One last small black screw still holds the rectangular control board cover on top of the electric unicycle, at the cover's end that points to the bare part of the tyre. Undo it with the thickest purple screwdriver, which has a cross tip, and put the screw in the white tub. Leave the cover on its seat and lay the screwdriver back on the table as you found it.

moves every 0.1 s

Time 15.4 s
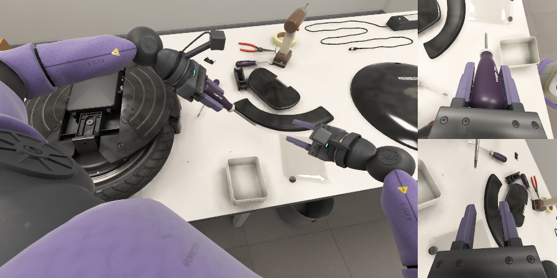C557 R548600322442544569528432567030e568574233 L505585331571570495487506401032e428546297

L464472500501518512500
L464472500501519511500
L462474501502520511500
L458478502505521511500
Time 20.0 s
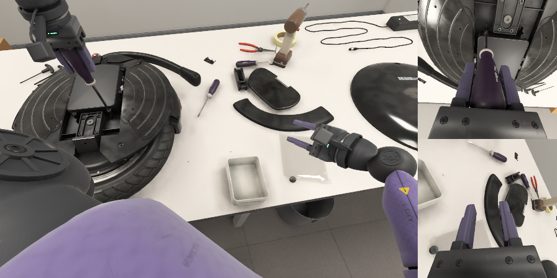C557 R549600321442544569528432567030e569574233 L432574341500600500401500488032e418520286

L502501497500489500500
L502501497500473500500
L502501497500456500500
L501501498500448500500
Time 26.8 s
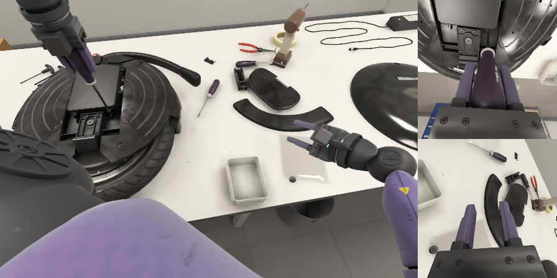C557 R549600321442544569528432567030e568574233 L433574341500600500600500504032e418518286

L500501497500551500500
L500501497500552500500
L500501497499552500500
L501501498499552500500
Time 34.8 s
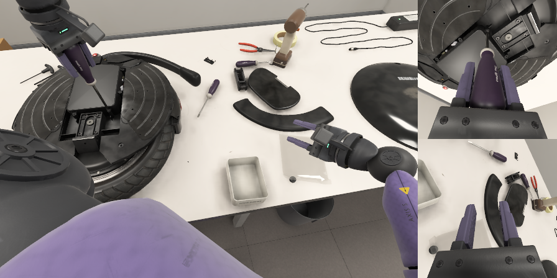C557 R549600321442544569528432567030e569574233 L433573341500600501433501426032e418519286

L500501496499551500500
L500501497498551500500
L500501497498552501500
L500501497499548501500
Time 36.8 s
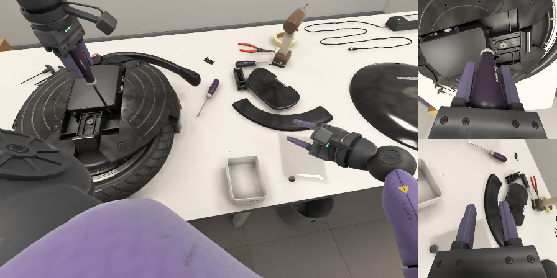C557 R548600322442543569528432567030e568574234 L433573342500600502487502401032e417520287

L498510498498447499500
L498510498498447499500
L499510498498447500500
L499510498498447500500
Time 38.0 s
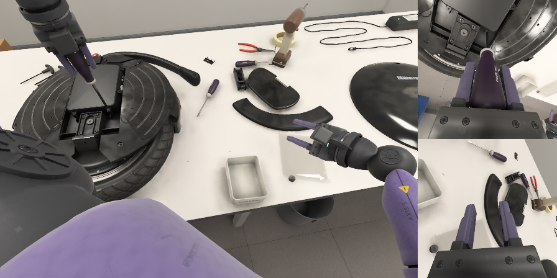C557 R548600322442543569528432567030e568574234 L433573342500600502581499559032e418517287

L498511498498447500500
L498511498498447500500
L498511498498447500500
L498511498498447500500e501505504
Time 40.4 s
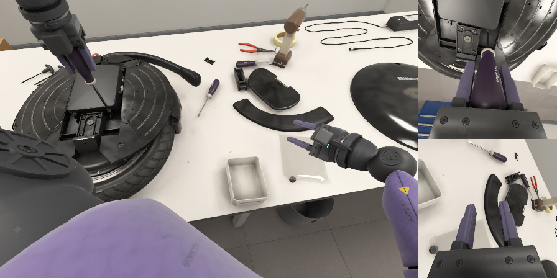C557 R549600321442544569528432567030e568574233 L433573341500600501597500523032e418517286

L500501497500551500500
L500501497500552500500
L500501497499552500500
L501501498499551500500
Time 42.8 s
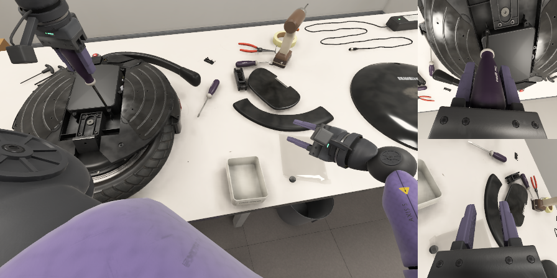C557 R548600321442543569528432567030e568574233 L432573341500600502401500516032e417520286

L500510497498473500500e501509504
L500510498498457500500
L499510499498450499500
L498510499498449499500
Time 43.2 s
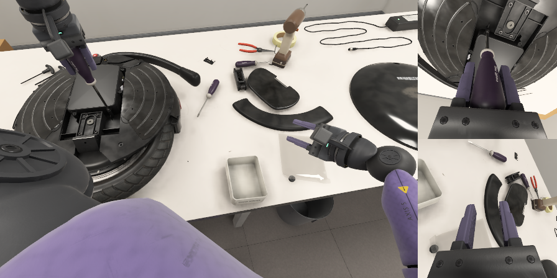C557 R548600322442543569528432567030e568574234 L432573342500600502411501455032e417521287

L499510498498448499500
L499510498498448500500
L499510498498447499500
L498510498498447499500
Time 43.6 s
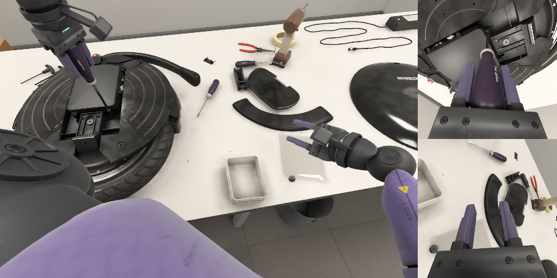C557 R548600322442543569528432567030e568574234 L432573342500600502468502405032e417520287

L498510498498448500500
L499510498498447500500
L499510497498447500500
L498510497498447499500
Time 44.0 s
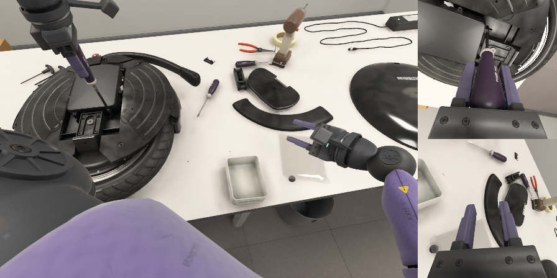C557 R548600322442543569528432567030e568574234 L432573342500600502543502410032e417519287

L498510498498447499500e501505503
L499510498498447499500e501508505
L499511498498447500500
L499511498499447500500
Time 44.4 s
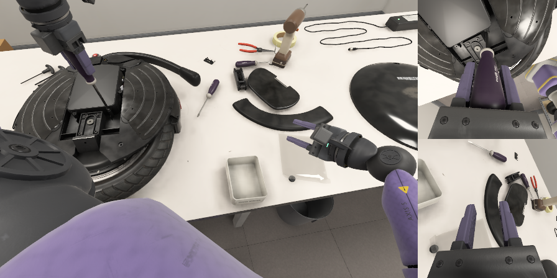C557 R548600322442543569528432567030e568574234 L432573342500600501590501457032e417519287

L499511498499446500500
L498511498498446499500
L498511499498447499500
L498511498498447500500
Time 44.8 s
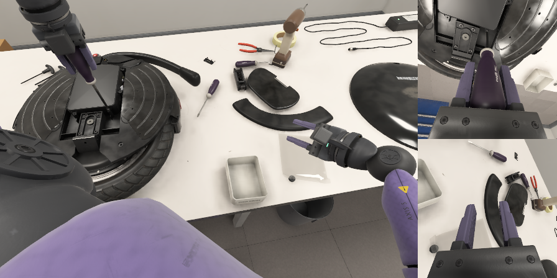C557 R548600322442543569528432567030e568574234 L433573342500600502591499542032e418518287

L498511498498447500500
L498511498498447500500
L498511498498447500500
L498511498498447500500
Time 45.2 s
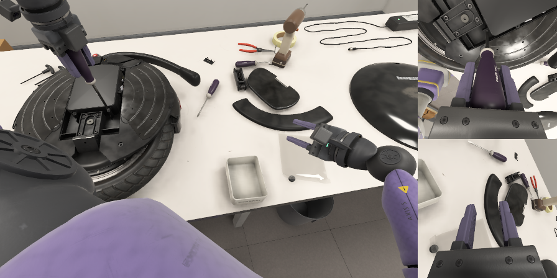C557 R548600322442543569528432567030e568574234 L433573342500600502535498594032e418517287

L498511498498447500500e501506504
L498511497498447499500e500507504
L498511497498447499500e501504504
L498511497497447499500
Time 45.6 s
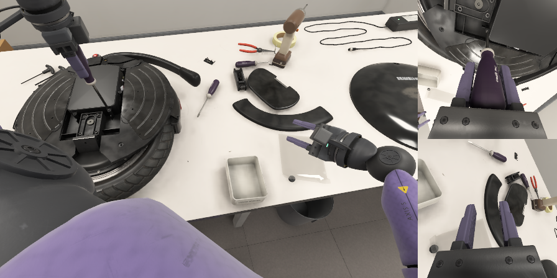C557 R548600322442543569528431567030e568574234 L433573342500600503459498591032e418517287

L498511497497447499500
L498510497497451499500
L499506497498472499500
L499502498498498500500
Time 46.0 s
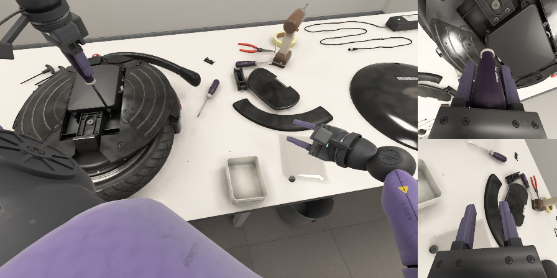C557 R548600322442543569528432567030e568574234 L433573341500600502420499559032e419515287

L499501498498523500500
L499501497499541500500
L500501496500549501500
L500501496500551501500
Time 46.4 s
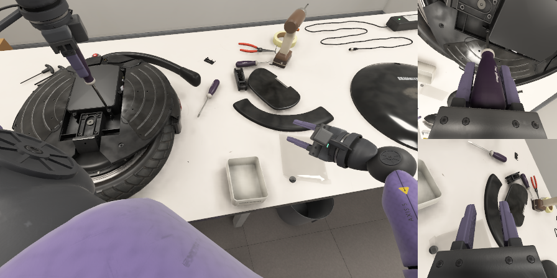C557 R549600321442544569528432567030e568574233 L433573341500600501469499595032e419516286

L500501496499552501500
L500501497499551501500
L500501497499551500500
L500501497499552500500
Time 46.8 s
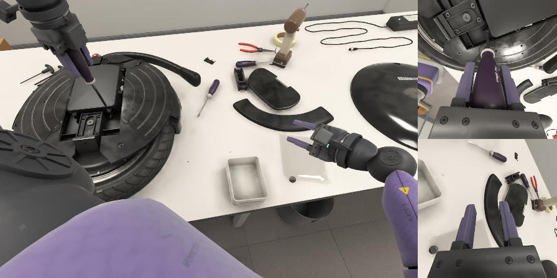C557 R549600321442544569528432567030e568574233 L433573341500600501545499590032e419517286

L500501496499552500500
L500501496499551500500
L500501497500551500500e499509502
L500501497499552500500
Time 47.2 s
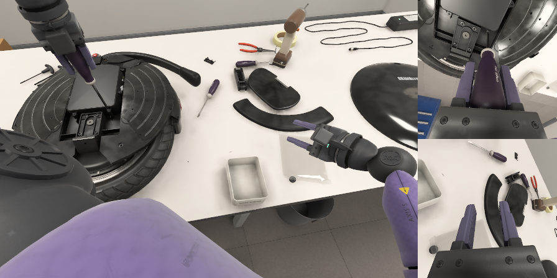C557 R549600321442544569528432567030e568574233 L433573341500600501595500532032e418518286

L500501497499552500500
L500501497500551500500
L500501497500551500500
L500501497499551500500
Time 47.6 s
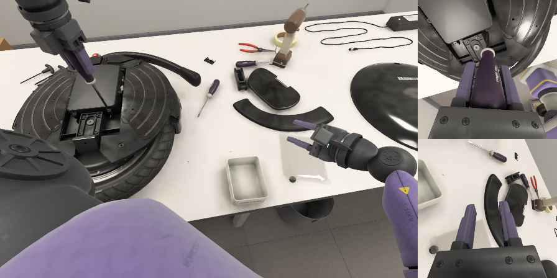C557 R549600321442544569528432567030e569574233 L433573341500600501590501456032e418519286

L501501497499551500500
L501501497499552500500
L501501497499552500500
L501501497499552499500
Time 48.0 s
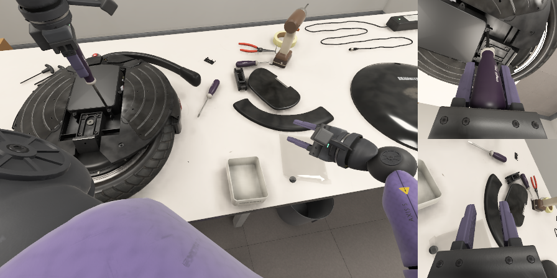C557 R549600321442543569528432567030e569574233 L433573341499600501533502406032e418519286

L500501497498551499500
L500501497498551500500
L501501496499552500500
L501501496499552500500
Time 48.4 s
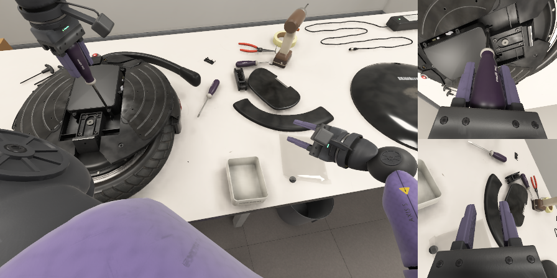C557 R549600321442543569528432567030e568574233 L433573341500600502457501410032e418519286

L500501497498552500500
L500501497498551500500
L500501496499551500500
L500501496499552500500
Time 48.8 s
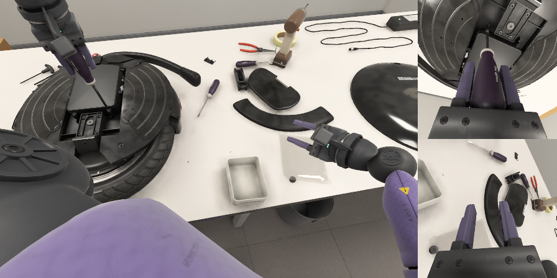C557 R549600321442544569528432567030e568574233 L433573341500600502406501466032e418520286

L500501497498552501500
L500501497498548501500
L500501497499530500500
hold
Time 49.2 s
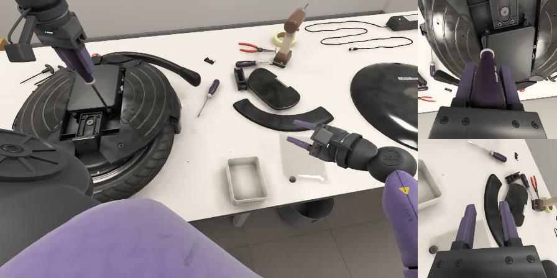C557 R549600321442544569528432567030e568574233 L433573341500600501402500520032e418520286

hold
hold
L500506497499496500500
L500509496499490500500
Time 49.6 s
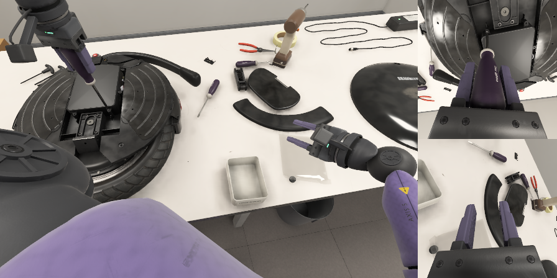C557 R548600321442543569528432567030e568574233 L433573341500600501402500518032e417520286

L500510497499474500500e501508504
L500510498498457500500
L499510499497450499500
L499510499498448499500
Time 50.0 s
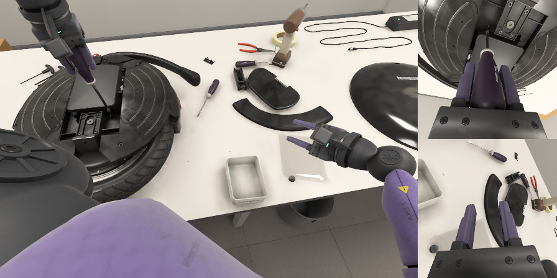C557 R548600322442543569528432567030e568574234 L432573342500600501411501455032e417521287

L499510498498448499500
L499510498498448499500
L499510498498447500500
L499510498498447500500
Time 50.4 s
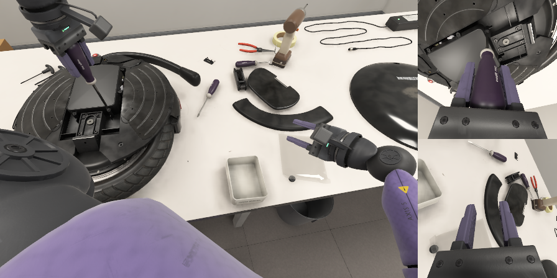C557 R548600322442543569528432567030e568574234 L433573342500600502468501405032e417520287

L498510498498447499500
L498510497498447499500
L499510497498447500500
L499510498498447500500e501507504
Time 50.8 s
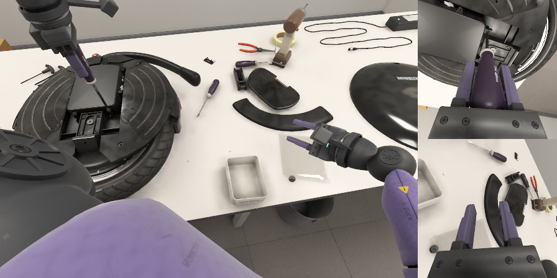C557 R548600322442543569528432567030e568574234 L433573342500600502543502410032e417519287

L499510498498447499500
L499510498498447499500
L499511498498447500500
L499511498498447500500
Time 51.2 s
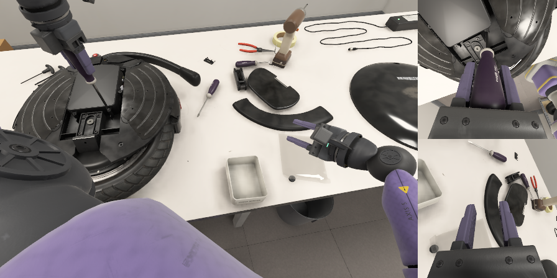C557 R548600322442543569528432567030e568574234 L433573342500600502590501457032e418519287

L498511498498447499500
L498511498499447499500
L498511498498447500500
L499511498498447500500
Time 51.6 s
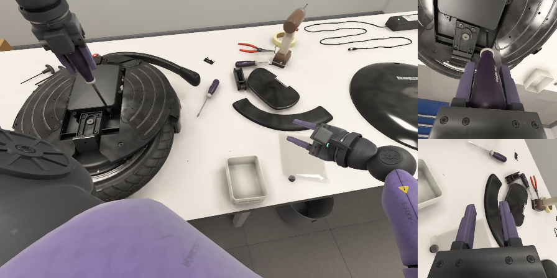C557 R548600322442543569528432567030e568574234 L432573342500600502591499542032e418518287

L498511498498447500500
L498511498498447500500e501506504
L498511498498446500500e501507505
L498511498498446500500e501505504
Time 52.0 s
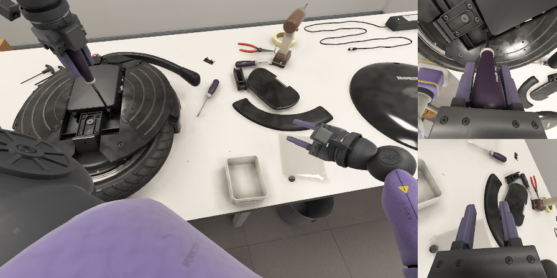C557 R548600322442543569528432567030e568574234 L433573342500600502534498594032e418518287

L498511498498447499500
L498511498498447499500
L498511497497447500500
L498511497497447500500
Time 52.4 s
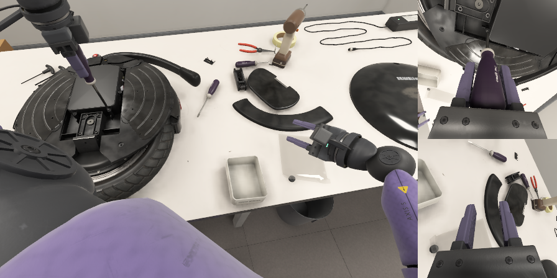C557 R548600322442543569528432567030e568574234 L433573342500600502459498591032e418517287

L498511497498447499500
L498510497498451499500
L498506498497472499500
L498502498497498500500
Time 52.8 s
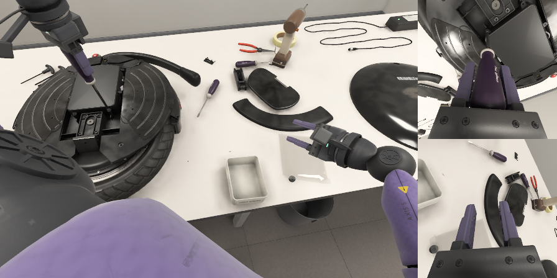C557 R548600322442543569528432567030e568574234 L432573342500600501419500559032e419515287

L499501497498523500500
L500501496500541500500
L500501496500549501500
L500501496500551501500
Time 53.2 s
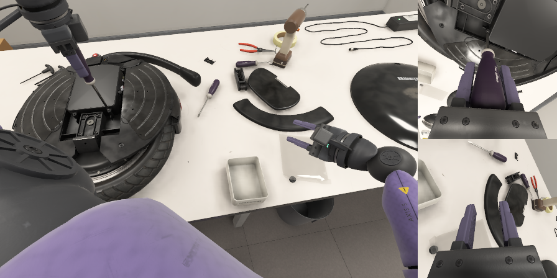C557 R549600321442544569528432567030e568574233 L433573341500600501459499591032e419516286

L500501497499552501500
L500501497499552501500
L500501497499551500500
L500501496499551500500e499511503
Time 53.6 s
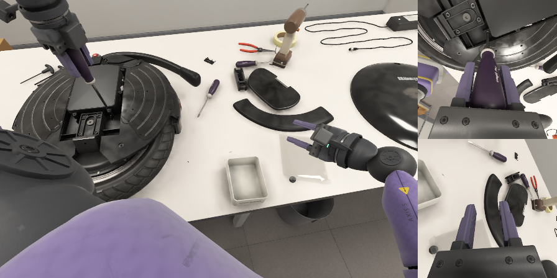C557 R549600321442544569528432567030e568574233 L433573341500600501544499590032e419517286

L500501496499551500500e499510502
L500501497499551500500
L500501497499552500500
L500501497499552500500
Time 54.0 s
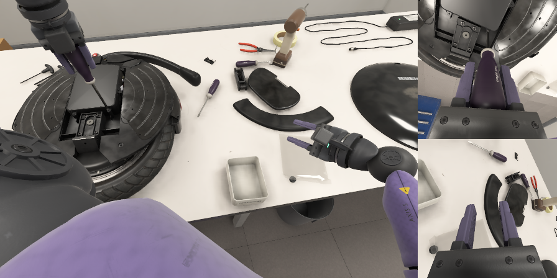C557 R549600321442544569528432567030e569574233 L433573341500600500595500532032e418518286

L500501497500551500500
L500501497500551500500
L500501497499551500500
L501501497499552500500
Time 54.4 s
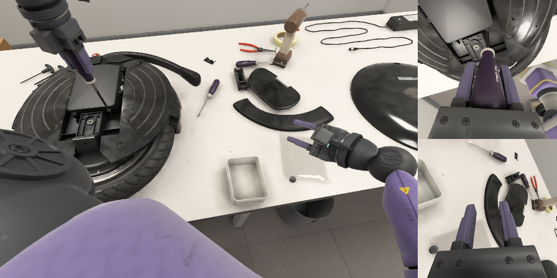C557 R549600321442544569528432567030e569574233 L433573341500600501590501457032e418519286

L501501497499552500500
L501501497499551500500
L500501497499551499500
L500501497499552499500
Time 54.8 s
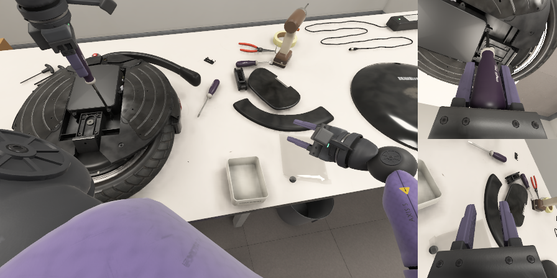C557 R549600321442544569528432567030e569574233 L432573341500600501534501406032e418519286

L501501497498552500500
L501501497498551500500
L501501496498551500500
L500501496499552500500
